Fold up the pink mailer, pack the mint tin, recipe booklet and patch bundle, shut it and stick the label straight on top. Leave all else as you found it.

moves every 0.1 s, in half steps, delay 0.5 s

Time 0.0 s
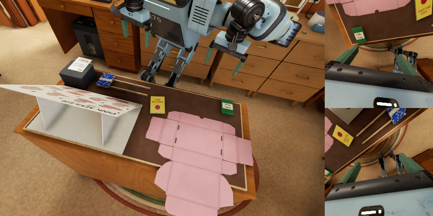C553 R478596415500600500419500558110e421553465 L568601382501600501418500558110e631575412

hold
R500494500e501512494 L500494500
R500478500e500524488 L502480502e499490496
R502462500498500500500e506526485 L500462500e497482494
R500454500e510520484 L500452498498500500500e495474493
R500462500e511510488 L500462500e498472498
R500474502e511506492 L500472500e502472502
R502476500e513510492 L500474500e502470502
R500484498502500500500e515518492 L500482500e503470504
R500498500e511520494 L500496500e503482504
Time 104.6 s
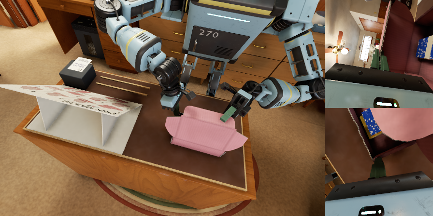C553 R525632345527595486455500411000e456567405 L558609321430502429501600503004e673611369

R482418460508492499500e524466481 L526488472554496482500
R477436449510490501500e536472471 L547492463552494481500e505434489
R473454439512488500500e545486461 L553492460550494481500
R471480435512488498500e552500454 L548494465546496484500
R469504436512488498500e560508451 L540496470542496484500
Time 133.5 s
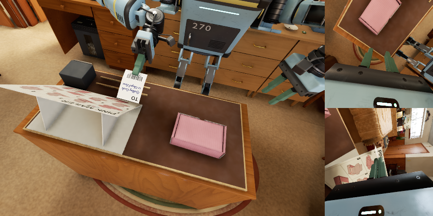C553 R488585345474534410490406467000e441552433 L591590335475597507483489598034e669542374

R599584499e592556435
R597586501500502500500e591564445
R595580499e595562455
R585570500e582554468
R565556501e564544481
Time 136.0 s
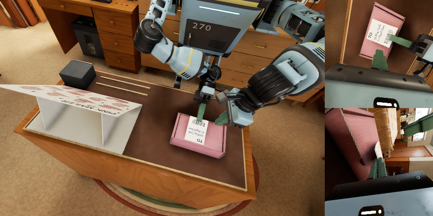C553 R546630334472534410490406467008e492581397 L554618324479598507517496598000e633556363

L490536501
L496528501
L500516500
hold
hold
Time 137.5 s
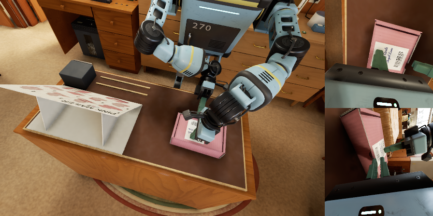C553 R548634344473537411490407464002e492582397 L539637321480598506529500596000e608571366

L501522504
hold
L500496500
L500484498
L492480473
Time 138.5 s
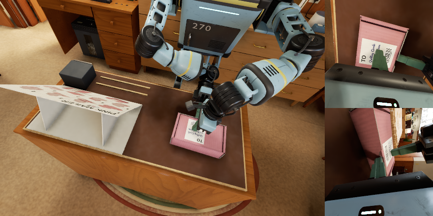C553 R548640343473539412489408462000e493587398 L541636329480598506529500596000e618567364

L506508511
L510510527e533488491
L514510542
L513510551
L514510555
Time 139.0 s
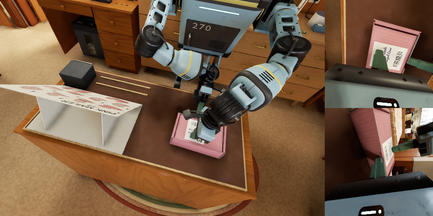C553 R548640343473539412489408462000e493587398 L539637322480598506529500596000e609571366

L514510555
L515510550
L515510548e530490496
L511510537e518492498
hold
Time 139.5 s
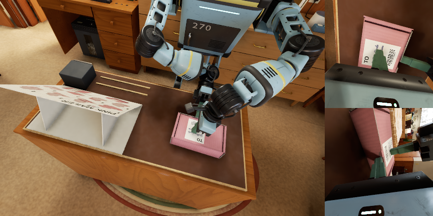C553 R548640343473539412489408462000e493587398 L541638329480598505529501596000e617568364

hold
hold
R508482515 L503484504
R519462534500500500540e509484495 L506456501
R529442547500500500540e515472490 L522432483
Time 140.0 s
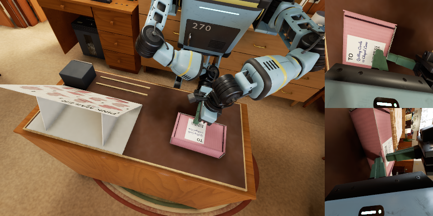C553 R548640343473539412489408462000e493587398 L544638339480598505529501596000e625564363

R533428548500500500540e519468489 L540426470500500500540
R530432540500500500534e519474491 L555422456502500500540
R524444531e519478493 L560418449500500500540
R512472516 L555432456500500500535
R505490505 L544444466
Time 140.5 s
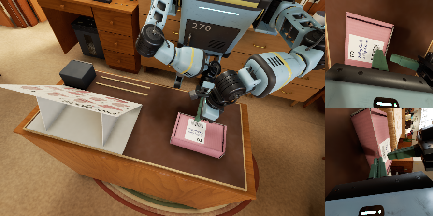C553 R551635348473539412489408462009e493586397 L545632338480598506529500596000e626562363

L526470480
hold
hold
hold
L500500500
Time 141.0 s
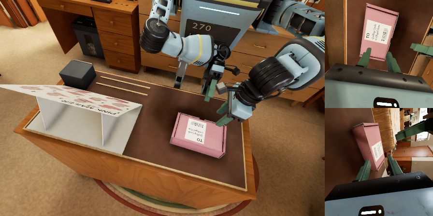C553 R557621356474539412489408462050e498579395 L560611326480598506529500596050e637553364

hold
hold
hold
hold
hold
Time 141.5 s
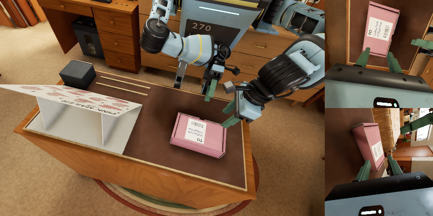C553 R557621356474539412489408462050e498579395 L561610325480598506529500596050e638552364

hold
hold
hold
hold
hold
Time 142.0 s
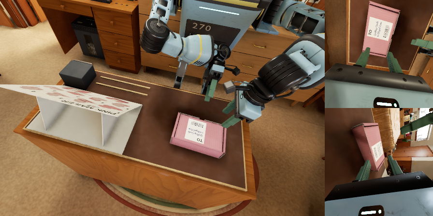C553 R557621356474539412489408462050e498579395 L561610325480598506529500596050e638552364

done
